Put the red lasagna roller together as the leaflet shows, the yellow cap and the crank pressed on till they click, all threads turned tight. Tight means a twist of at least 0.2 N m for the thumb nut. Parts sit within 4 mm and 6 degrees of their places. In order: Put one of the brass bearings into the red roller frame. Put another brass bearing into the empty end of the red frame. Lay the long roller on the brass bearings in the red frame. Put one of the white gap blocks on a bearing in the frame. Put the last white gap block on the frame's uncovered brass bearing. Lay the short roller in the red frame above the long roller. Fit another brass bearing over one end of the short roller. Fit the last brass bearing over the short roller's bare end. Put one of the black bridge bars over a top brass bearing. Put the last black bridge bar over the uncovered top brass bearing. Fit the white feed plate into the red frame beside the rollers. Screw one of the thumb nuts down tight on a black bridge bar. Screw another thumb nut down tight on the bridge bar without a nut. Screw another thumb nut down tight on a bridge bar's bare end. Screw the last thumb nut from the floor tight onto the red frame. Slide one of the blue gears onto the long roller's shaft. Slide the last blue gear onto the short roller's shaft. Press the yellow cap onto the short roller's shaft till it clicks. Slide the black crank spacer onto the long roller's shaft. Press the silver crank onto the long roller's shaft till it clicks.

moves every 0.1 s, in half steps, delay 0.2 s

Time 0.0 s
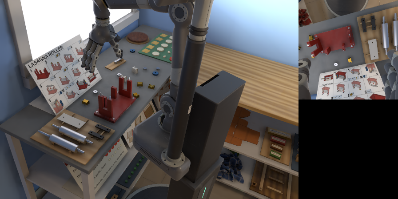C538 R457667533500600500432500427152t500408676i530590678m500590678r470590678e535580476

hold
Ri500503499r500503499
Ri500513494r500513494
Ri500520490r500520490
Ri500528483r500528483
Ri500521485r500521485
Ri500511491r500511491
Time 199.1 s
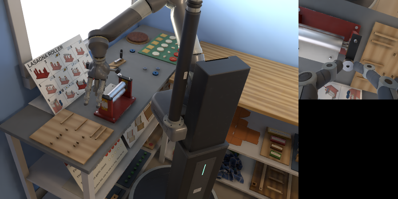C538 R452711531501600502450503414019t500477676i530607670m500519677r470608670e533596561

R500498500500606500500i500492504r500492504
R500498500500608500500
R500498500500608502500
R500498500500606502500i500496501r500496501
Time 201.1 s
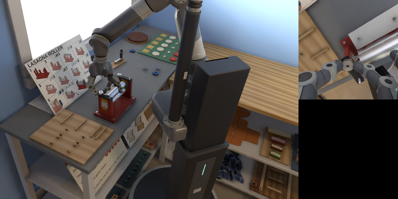C538 R453711531498600499589502546019t500477676i530594676m500519677r470594676e535585533

R500496500502488500500t500507498m500491497
R500496500500472500500t500503499m500496499
R500494500500442500500t500499500m500501500
R500492502500414500500t500498500m500502500e504502519
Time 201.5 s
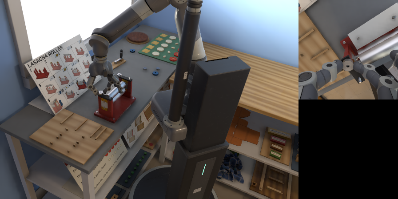C538 R453711531498600499583502555020t500477676i530594676m500520678r470594676e535585533

R500494502500404500500t500497500m500502500
R500498502500402500500t500496500m500502500
R500500500500400500500i500504498m500503500r500504498
R500500498498400498500t500498500i500515493r500514493
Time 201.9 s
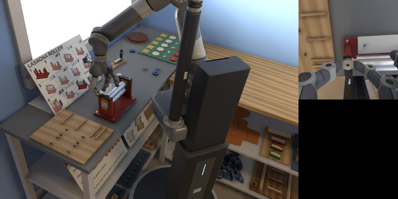C538 R453710532499600498527502596026t500474676i530594676m500523678r470594676e536586537

R500500500500398498500i500522488m500502500r500522487
R498500500500398500500i500519488r500520488e496510530
R500500498498398500500i500515489m500501500
R500500500498396500500i500510492r500508494
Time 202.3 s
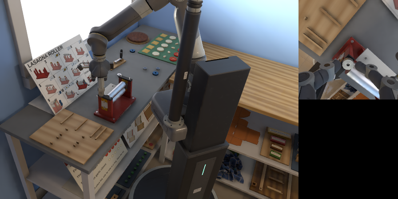C538 R452710531501600499451502587030t500472676i530614666m500525678r470614665e535588543

R498500500500394500500r500506495
R500500498500392500500i500503497r500505496e495514534
R500500498500392498500
R500500500500394498500i500501499
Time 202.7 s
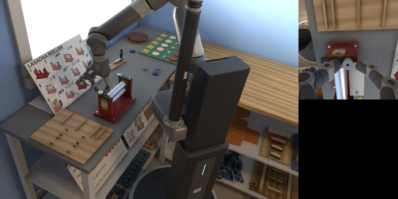C538 R452710531502600499406502533030t500472676i530623658m500526678r470622659e534590549

R500500498500394500500
R502500498500394500500e500516537
R502500500500394500500
R500500500500394500500
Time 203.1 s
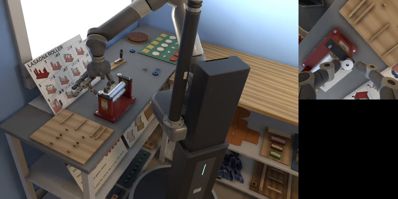C538 R452710531502600501418502443031t500472676i530625657m500526678r470624657e534593557

R500500498500394500500
R502500500500396498500
R503502503500398498500e500524537
R502500500500398500500
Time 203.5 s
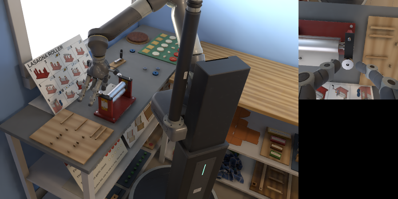C538 R453710531501600502486502401031t500472676i530625657m500526678r470624657e534597564

R502500500500398500500
R500500500500402500500
R500502500500402500500e499524533
R500504500500404500500
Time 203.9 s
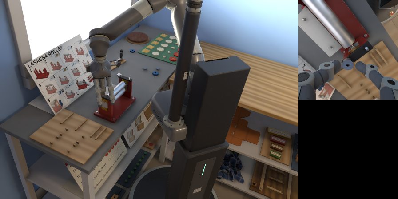C538 R453710531499600502553502415031t500472676i530625657m500526678r470624657e534602572

R502506500500406500500
R500504500500436500500
R500502500
hold
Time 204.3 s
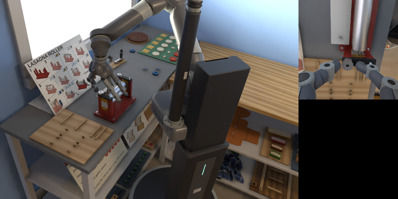C538 R453711531498600500595502470031t500472676i530625657m500526678r470624657e534607578

hold
Rt500503500m500497500
R500500500500504500500t500505500m500495500
R500500500500510500500t500505500m500495500
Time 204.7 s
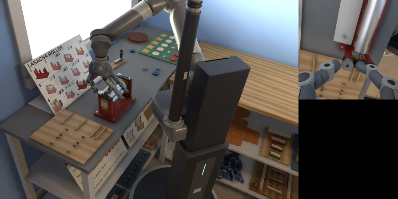C538 R453711531498600500597502474030t500472676i530625657m500525678r470624657e534607578

R500498500500522500500t500505500m500495500e500498498
R500498500500552500500t500500499m500495500
R500500500500582500500t500502499m500498499
R500500498502596500500t500505498i500497503m500493497r500498502e500478473
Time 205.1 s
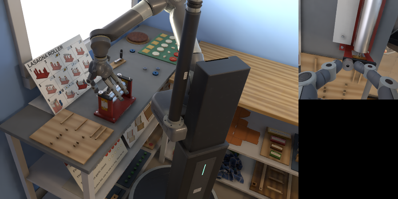C538 R453711531498600501592502460022t500476676i530625657m500521679r470624657e534606576

R500500500502598500500t500509497i500493506m500488495r500493505
R500500500500600500500t500510497i500493506m500487495r500493506
R500498500500600502500i500492506r500492506
R500498500500600502500i500492506r500492506
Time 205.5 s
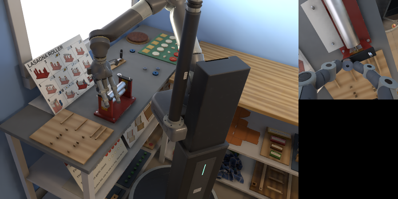C538 R453711531500600503532502405020t500476676i530619662m500520678r470619662e533601569

R500498500500602500500i500492506r500492506e498484473
R498498500500604500500i500492505r500492505
R500498500500606500500i500492505r500492505
R500498500500604500500i500492505r500492505
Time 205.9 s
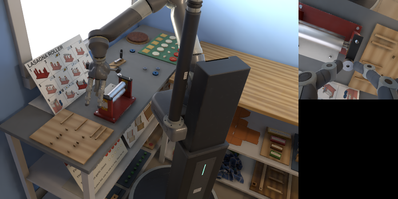C538 R452711531501600503464503407020t500477676i530611668m500520678r470611668e533597562

R500498502500604502500i500492505r500492504
R500498502500606502500i500493504r500494503e502486472
R500498500500606500500
R500498502500608500500r500496502
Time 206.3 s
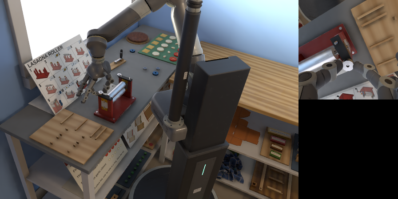C538 R452711531502600501407503463020t500477676i530601674m500520678r470601674e533593555

R500498502500608502500
R502498502500606502500
R502498502500604500500i500498500r500498501
R502498500500604500500e503490476
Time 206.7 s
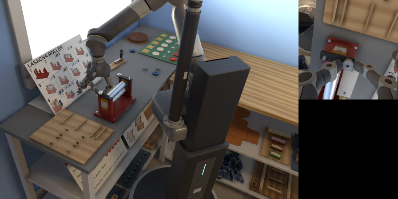C538 R452711531502600499410502544020t500477676i530598675m500520678r470597676e534590547

R502498500500606500500i500498501
R502498500500604502500
R502498500502602500500
R502498500502602500500
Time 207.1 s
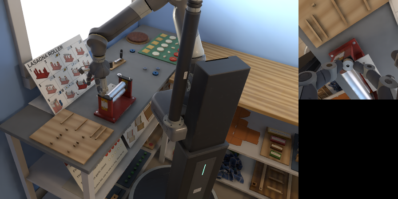C538 R452711531501600497471503596020t500477676i530596676m500520678r470595676e534587541

R502498500500600500500
R502498500500600502500
R502498500500600500500
R502498500500598500500
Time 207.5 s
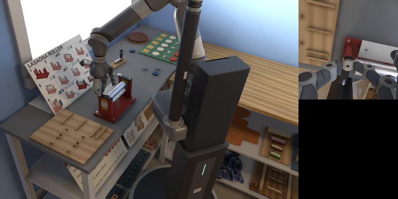C538 R453711531499600498547502588020t500477676i530596676m500520678r470595676e535586536

R502498500502588500500
R502498500502554500500
R500498500500518500500
hold
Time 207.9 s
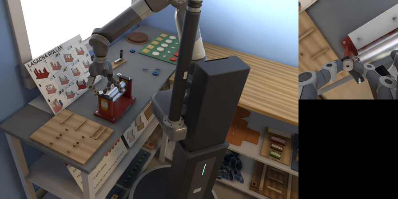C538 R453711531498600499593502538020t500477676i530596676m500520678r470595676e535585532

hold
R502496500500488500500t500504499m500494498e505502507
R502496500500472500500t500499500m500499500
R500494500500442500500t500498500m500502500
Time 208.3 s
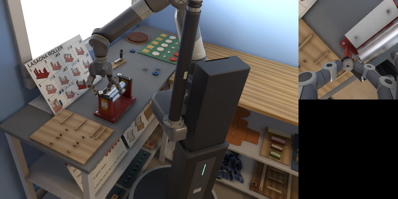C538 R453711531498600499592502538020t500477676i530596676m500520678r470595676e535585533

R500494500500416500500t500498500m500503500
R500496502500406500500t500496500m500504500
R500498502500404500500t500497500
R498500500500402500500i500508496m500503500r500508496
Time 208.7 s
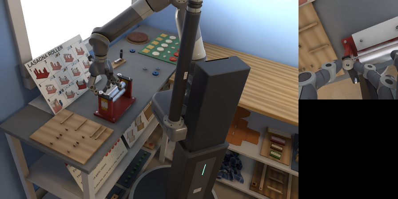C538 R453710531498600499565502576024t500474676i530596676m500522678r470595676e536586535

R498500500500402500500i500517490r500517491e494508529
R500500500500400498500i500517490r500517490
R500500500500398498500i500516489m500501500r500514491
R498500498498396500500i500513490r500507495
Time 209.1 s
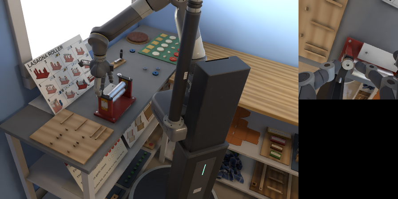C538 R453710532500600498484502599030t500472676i530610669m500525678r470611668e535587540

R500500500498394500500i500510492r500508494
R500500502500394500500
R500500498500396500500i500503497r500506495e495514534
R501500496500396498500r500505495
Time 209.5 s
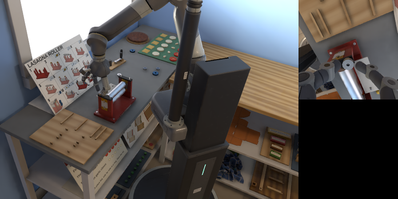C538 R452710531501600499423502564030t500472676i530622659m500526678r470618663e534589546

R500500500500396498500i500501499r500505495
R500500500500396500500r500504496
R500500498500394500500r500503497e498516536
R500500498500394500500
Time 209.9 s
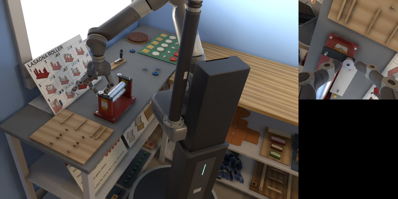C538 R452710531502600501403502478030t500472676i530624657m500526678r470620661e534592553

R500500500500396500500
R502500500500396498500r500503497
R502500498500396498500r500503497
R502500500500396500500r500503497e500522537
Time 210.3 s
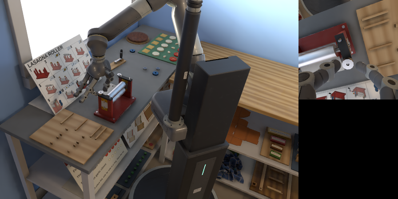C538 R452710531501600502450502413030t500472676i530624657m500526678r470618662e534595561

R502500500500396500500r500503497
R502500500500398500500
R502500500500400500500r500505496
R500500500500400500500r500506495e499524533
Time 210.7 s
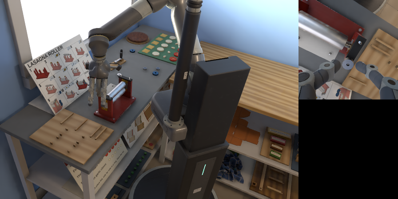C538 R453710531500600502519502402030t500472676i530624657m500526678r470616664e534600569

R500502500500400500500r500505496
R500504502500400500500r500505496
R502506500502406500500r500505496
R502506500500440500500r500505496
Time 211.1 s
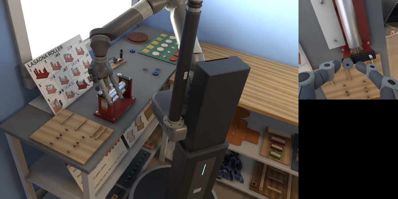C538 R453710531498600501588502452030t500472676i530624657m500526678r470620661e534605576

R500502500500478500500
hold
hold
R502500500500504500500t500504500m500497500e499504504
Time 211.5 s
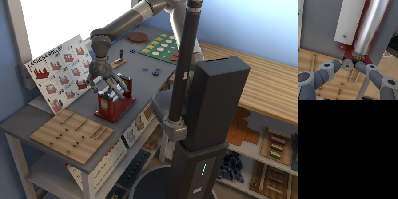C538 R453711531498600501598502478030t500472676i530624657m500526678r470623658e534607578

R502500500500506500500t500505500m500495500
R500500500500510500500t500505500
R500500498500522500500t500505500m500495500
R500500498500552500500t500500499m500495500
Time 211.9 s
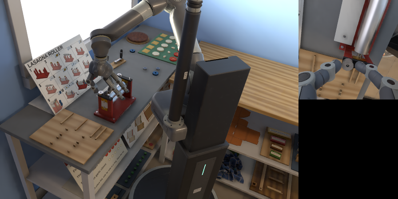C538 R453711531498600501597502475024t500475676i530624657m500523678r470623659e534607578

R500500500500582500500m500499500
R500500500500594500500t500504498i500499501m500496498r500501499e499482475
R500500500500598500500t500509498i500494505m500491497r500498502
R498500500500600500500t500511497i500493506m500487495r500494505
